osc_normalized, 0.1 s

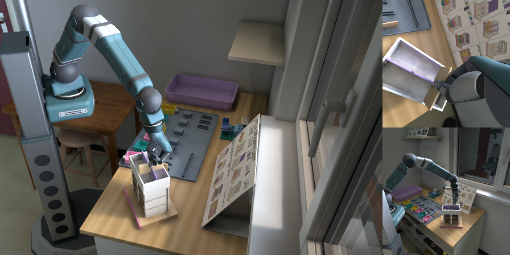R 263 -522 230, -53 -6 -85, 83 -23 -50, 0, tips 35 56 117, 21 52 123, 6 40 64. Base. Camera 49 -1319 948, 34 75 -56, 92 -38 5

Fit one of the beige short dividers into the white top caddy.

[0.002, 0.002, -0.018, 0.000, 0.000, 0.000, 1.00, 0.000, 0.000, 0.000, 0.000, 0.000, 0.000, 0.000, 0.000, 0.000, 0.000, 0.000, 0.000]
